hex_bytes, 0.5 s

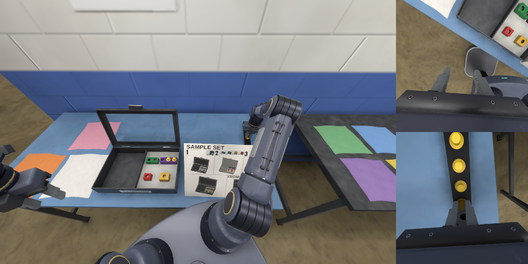R 348 710 579, 0 100 0, 99 0 -17, 12. L -434 417 104, 0 100 0, 91 0 42, 50. Base. Head -24 49. Camera 749, 0 75 66, 100 0 0

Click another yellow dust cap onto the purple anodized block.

7FD7DE631800800800FF88008008008008008008C8800800800800800
